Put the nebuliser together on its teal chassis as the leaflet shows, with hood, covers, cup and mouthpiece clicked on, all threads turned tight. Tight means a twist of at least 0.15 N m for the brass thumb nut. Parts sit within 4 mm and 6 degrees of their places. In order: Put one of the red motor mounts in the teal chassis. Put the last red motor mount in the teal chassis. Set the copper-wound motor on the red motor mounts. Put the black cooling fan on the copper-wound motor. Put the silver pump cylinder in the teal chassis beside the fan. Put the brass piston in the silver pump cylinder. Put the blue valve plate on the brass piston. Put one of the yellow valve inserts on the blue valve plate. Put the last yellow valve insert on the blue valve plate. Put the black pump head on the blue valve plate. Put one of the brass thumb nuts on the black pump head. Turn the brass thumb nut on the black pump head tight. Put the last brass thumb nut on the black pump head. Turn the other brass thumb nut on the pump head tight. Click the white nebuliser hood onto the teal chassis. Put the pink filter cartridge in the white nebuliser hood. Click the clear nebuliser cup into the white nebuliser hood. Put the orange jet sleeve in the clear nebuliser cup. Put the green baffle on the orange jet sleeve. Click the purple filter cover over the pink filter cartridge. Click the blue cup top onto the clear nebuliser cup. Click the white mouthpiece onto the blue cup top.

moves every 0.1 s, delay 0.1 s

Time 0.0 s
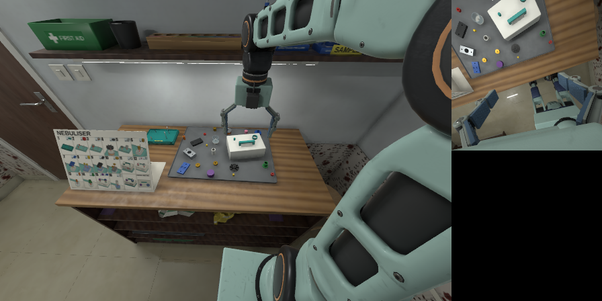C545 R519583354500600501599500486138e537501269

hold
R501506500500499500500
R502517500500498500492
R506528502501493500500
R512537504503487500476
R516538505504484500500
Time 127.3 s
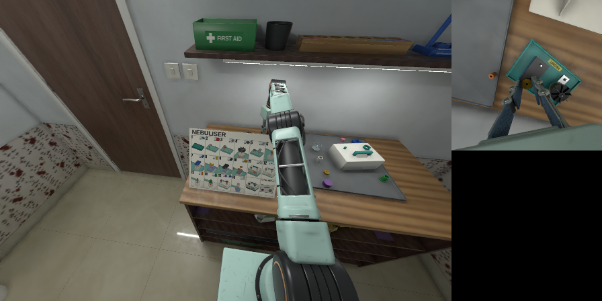C545 R561644428500600501403500477026e543568342

R501500501500514500500
R501500501501512500500
R501500501501512500500
R501500501500512500500
R501501500500513500500e497503502
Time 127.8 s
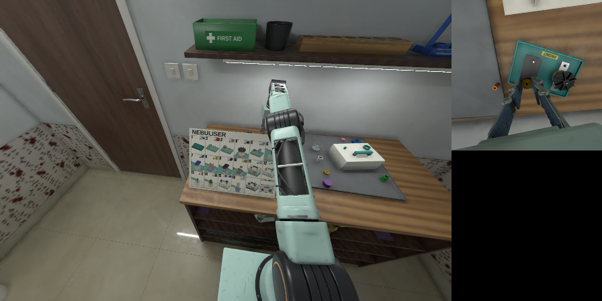C545 R561644428500600501400500504026e543568342

R501500500500512500500e489506502
R501499501500508500500
hold
hold
R501499501501499499513
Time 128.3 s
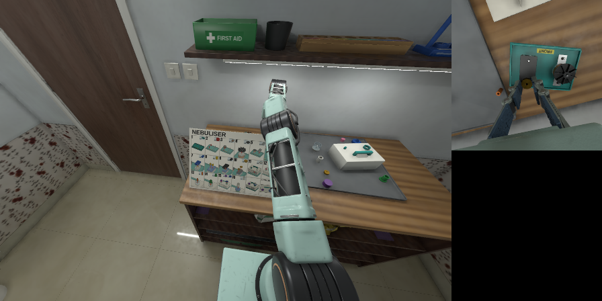C545 R561644428499600500402499519026e540571342

hold
R501500501500500500500
hold
R500501500500497500500
R499500499500479500500
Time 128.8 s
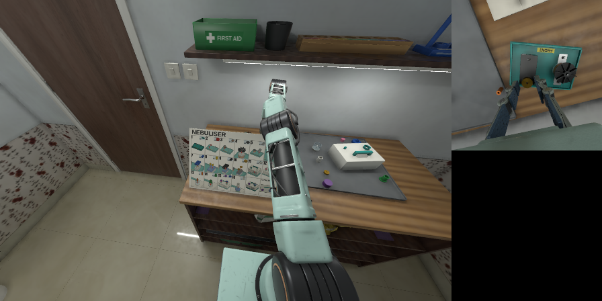C545 R561644428500600501402499518039e540570342

R500500500500459500500
R501500500500450500500
R500500500500448500500
R500500500500447500500
R500500500500446500500
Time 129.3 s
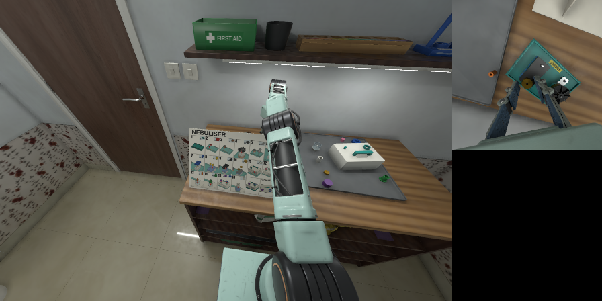C545 R561644428500600501420500440039e542570342

R500500500500447500500e497498498
R500499500500448499500
R499500500500448499500
R500500500500448500500
R501500500500447500500
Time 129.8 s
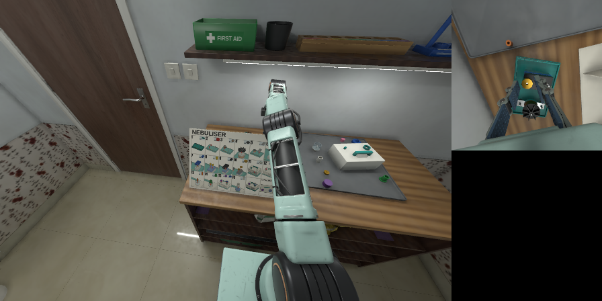C545 R561644428500600501508501400039e541568342

R500500500500446500500
R499500500500447500500
R500500500500448500500
R500500500500447500500
R500500500500447499500
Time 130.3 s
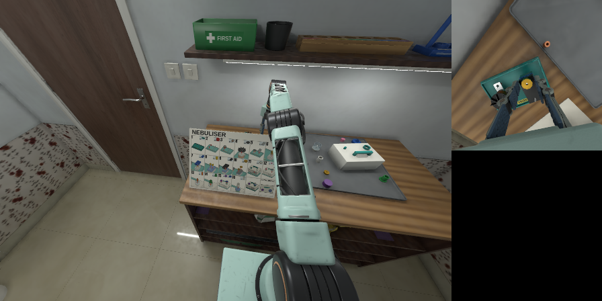C545 R562644428500600502589501454039e544567341

R500500500500447499500
R500500500500447500500
R500500500500447500500
R500500500500447499500
R499500500500447499500
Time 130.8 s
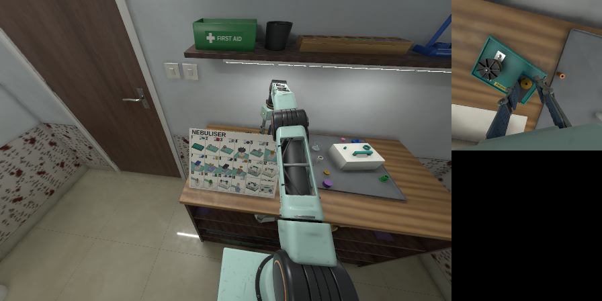C545 R561644428499600502586500552039e546566341

R500500500500448500500
R500500500500448500500
R500500499500447500500
R499500500500447499500
R500500500500447499500
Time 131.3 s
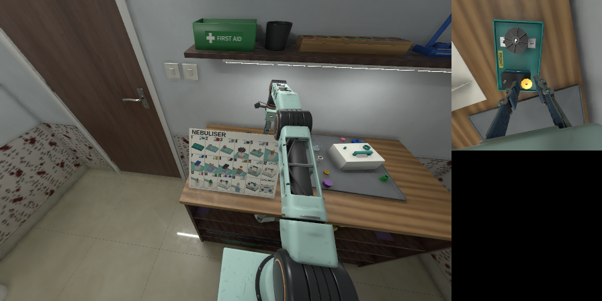C545 R561644428499600501502499600039e548566341

R500501500500448500500
R500501500500447500500
R500500500500447500500
R500500500500448500500e499502501
R500500500500464500500
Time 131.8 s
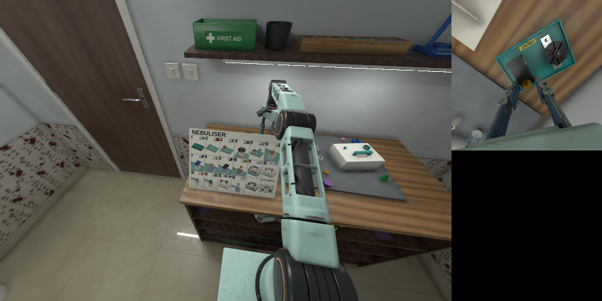C545 R562644428499600501417499555039e550567341

R499500500500482500500
R500500500500489500500
R500500500500491500500
R499501499500491500500e510500499
R499501499500491500500e516502498
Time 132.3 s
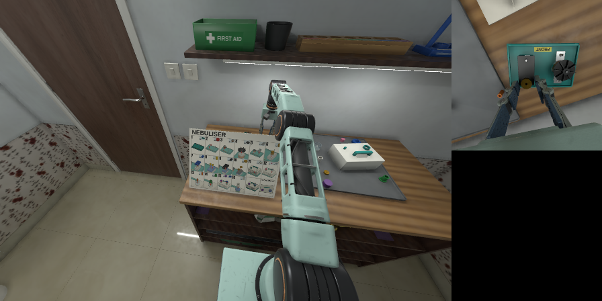C545 R561644428499600500403499524039e551568340

R500500500500491500500e518506498
R499499501500491500500e517509498
R498500501500491500500e517514499
R499499501501492500500e518516500
R500498501501493500500e515515500
